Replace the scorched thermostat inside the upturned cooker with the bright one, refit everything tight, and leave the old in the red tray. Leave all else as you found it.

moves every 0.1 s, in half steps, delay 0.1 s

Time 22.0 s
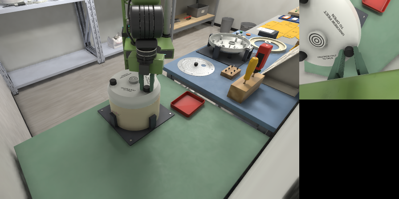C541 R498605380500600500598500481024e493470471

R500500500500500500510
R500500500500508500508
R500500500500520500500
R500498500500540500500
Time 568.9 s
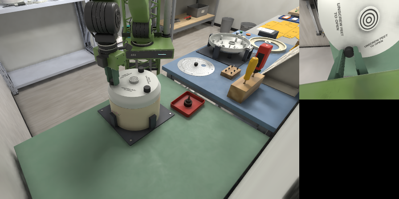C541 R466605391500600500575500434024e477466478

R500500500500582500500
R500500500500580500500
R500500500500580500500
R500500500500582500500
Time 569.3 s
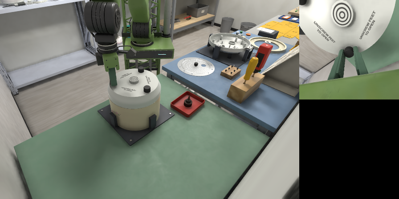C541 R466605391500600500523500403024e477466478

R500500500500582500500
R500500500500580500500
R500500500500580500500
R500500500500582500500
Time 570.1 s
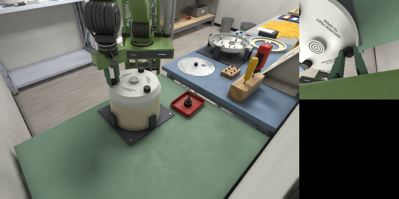C541 R466605391500600500415500447024e476466478

R500500500500580500500
R500500500500582500500
R500500500500582500500
R500500500500580500500
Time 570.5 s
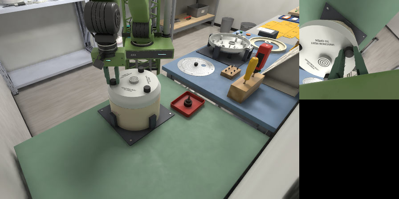C541 R466605391500600500400500506024e476466478

R500500500500580500500
R500500500500582500500
R500500500500582500500
R500500500500582500500
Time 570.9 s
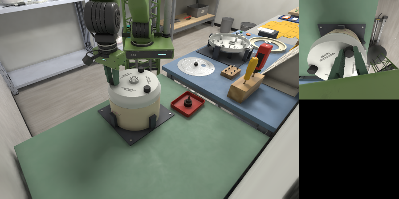C541 R466605391500600500422500563024e476466478

R500500500500582500500
R500500500500580500500
R500500500500580500500
R500500500500582500500
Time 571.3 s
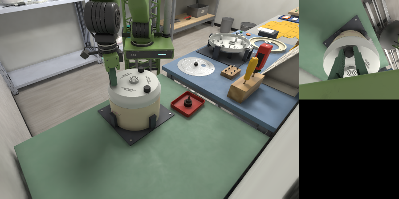C541 R466605391500600500472500596024e476466478

R502500500500582500500
R502500500500580500500
R500500500500580500500
R500500500500582500500
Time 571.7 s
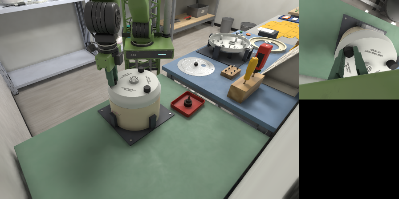C541 R466606391500600500533500594024e477466478

R500500500500582500500
R502500500500582500500
R502500500500582500500
R500500500500580500500
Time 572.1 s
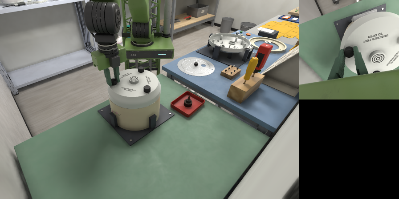C541 R466606391500600500582500557024e477466478

R500500500500580500500
R500500500500556500500
R502500500500524500500
hold
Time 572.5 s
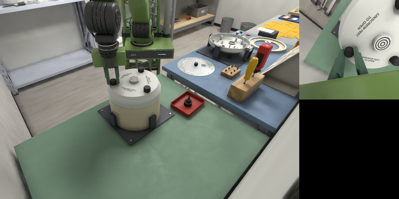C541 R466606391500600500599500513024e477466478

hold
R500500500500488500510
R500500500500472500509
R500498500500450500500
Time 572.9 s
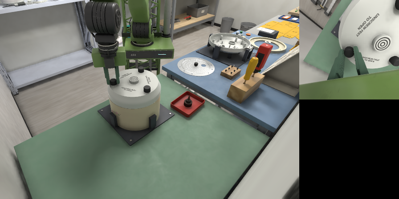C541 R466606391500600500598500518029e477466478

R500498500500430500500
R500500500500420500500
R500500500500420500500
R500500500500420500500
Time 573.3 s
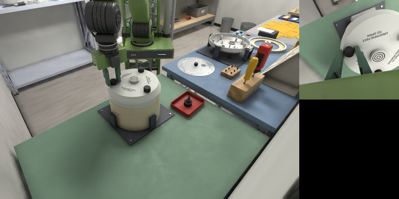C541 R466605391500600500576500565033e477466478

R500500500500420500500
R500500500500420500500
R500500500500422500500
R500500500500422500500
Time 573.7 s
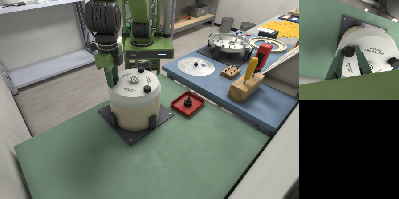C541 R466605391500600500525501597033e477466478

R500500500502420500500
R500500500502420500500
R500500500500420500500
R500500500500420500500
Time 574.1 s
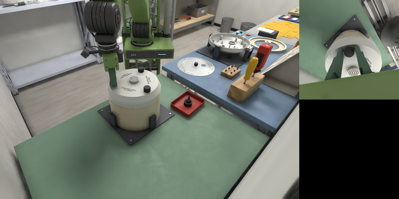C541 R466605391500600500466500594033e477466478

R500500500500420500500
R500500500500420500500
R500500500500420500500
R500500500500420500500
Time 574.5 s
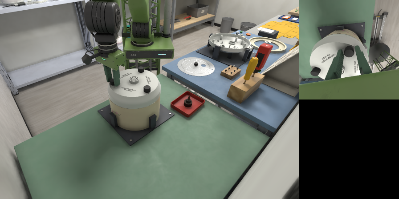C541 R466605391500600500418500557033e477466478

R500500500500420500500
R500500500500422500500
R500500500500422500500
R500500500500420500500
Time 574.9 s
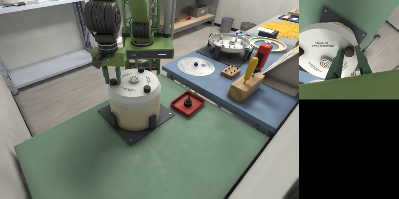C541 R466605391500600500400500501033e477466478

R500500500500420500500
R500500500500420500500
R500500500500420500500
R500500500500420500500
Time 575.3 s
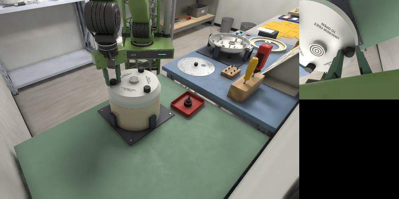C541 R466605391500600500418500443033e477466478

R500500500500420500500
R500500500500420500500
R500500500500420500500
R500500500500422500500
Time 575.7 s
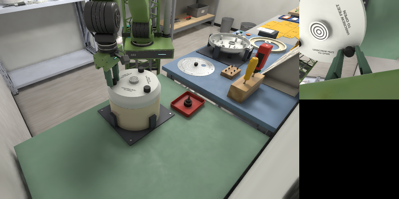C541 R466605391500600500465500406033e476466478

R500500500500422500500
R500500500500420500500
R500500500500420500500
R500500500500442500500
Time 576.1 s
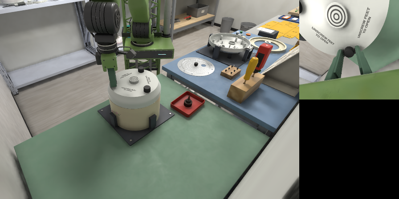C541 R466605391500600500524500403033e476466478

R500500500500474500500
hold
hold
R500500500500500500467
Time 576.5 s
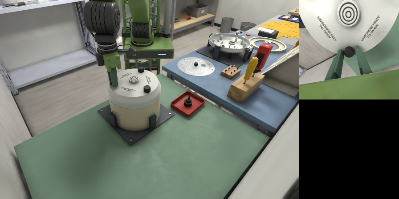C541 R466605392500600500543500409033e476466478

hold
hold
hold
hold
